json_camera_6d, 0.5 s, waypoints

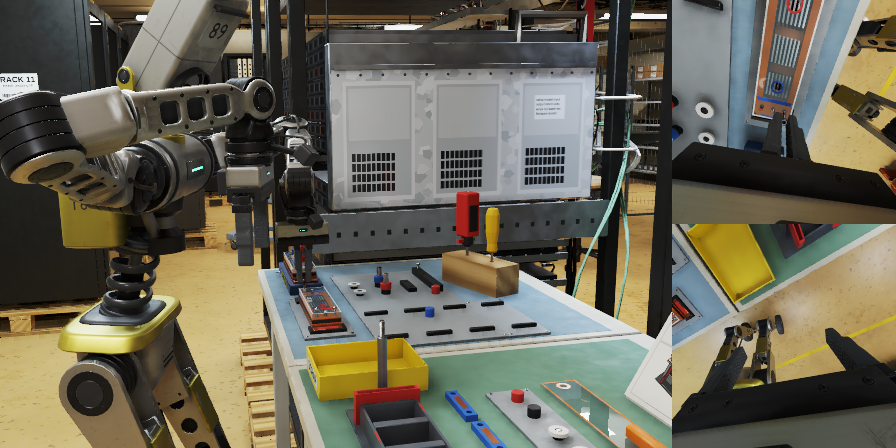R -117 34 939, 2 98 17, -6 17 -98, 110. L -70 115 1438, 4 99 16, -98 7 -18, 8. Base. Camera 424, -2 -98 -17
{"right": {"position": [-0.117, 0.034, 0.939], "rotation": [0.998, -0.010, -0.066, -0.063, 0.174, -0.983], "gripper": 0.110}, "left": {"position": [-0.070, 0.115, 1.438], "rotation": [0.189, 0.152, -0.970, -0.981, 0.068, -0.181], "gripper": 0.008}, "base": [0.000, 0.000, 0.000]}

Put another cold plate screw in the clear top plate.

{"right": {"position": [-0.117, 0.034, 0.939], "rotation": [0.998, -0.010, -0.066, -0.063, 0.174, -0.983], "gripper": 0.110}, "left": {"position": [-0.070, 0.131, 1.441], "rotation": [0.190, 0.152, -0.970, -0.981, 0.068, -0.181], "gripper": 0.000}, "base": [0.000, 0.000, 0.000]}
